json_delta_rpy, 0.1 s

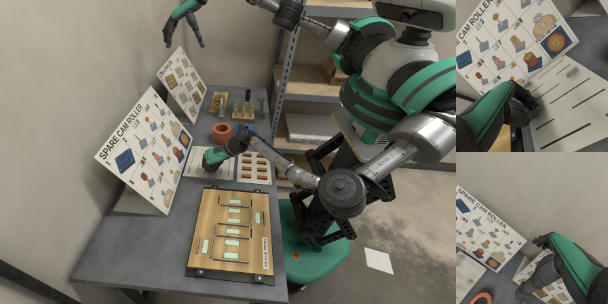R 656 -159 432, -3 1 -100, 100 0 -3, 96, tips 15 -12 123, 21 106 124, 4 106 125, -13 107 122, -28 104 102. L 555 55 34, 9 2 -100, -99 8 -9, 0, tips 15 -41 124, 23 -53 125, 5 -52 125, -10 -40 60, -21 -39 55. Base. Camera 506 624 657, -1 -73 -68, -100 -1 3

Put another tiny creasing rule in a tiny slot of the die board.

{"left": {"position": {"x": 0.1, "y": 0.0, "z": 3.2}, "ring": {"ring_x": 0.0, "ring_y": -0.4, "ring_z": -0.9}}}
